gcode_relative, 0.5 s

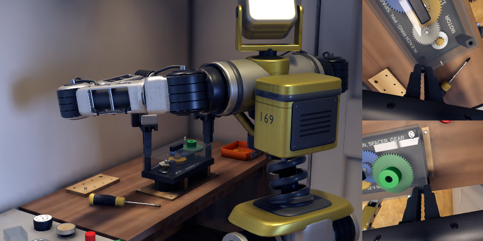R 432 -102 127, 0 0 -100, 48 -88 0, 7. L 425 120 126, 0 0 -100, -94 33 0, 8. Base. Camera -969 861 600, 83 -51 -24, -52 -85 0

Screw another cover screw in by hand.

T1 G91 G1 X0.3 Y-0.2 Z-0.2 A0.0 B0.0 C-64.0 S0.0
T2 G91 G1 X-0.3 Y-0.8 Z-0.1 A0.0 B0.0 C-64.2 S0.0
